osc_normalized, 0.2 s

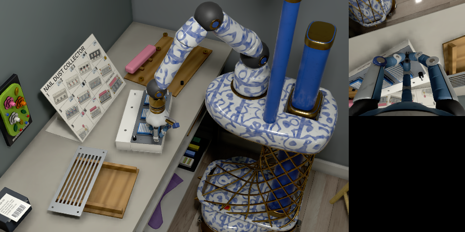R 340 311 94, 2 1 -100, 71 71 2, 10, tips 0 -13 146, 11 7 146, -12 7 146. Base. Camera -214 1438 1462, 28 -65 -71, -92 -38 -1

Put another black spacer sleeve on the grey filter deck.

[-0.001, 0.000, -0.055, 0.000, 0.000, 0.000, 1.00, 0.000, 0.000, 0.000, 0.000, 0.000, 0.000, 0.000, 0.000, 0.000, 0.000, 0.000, 0.000]
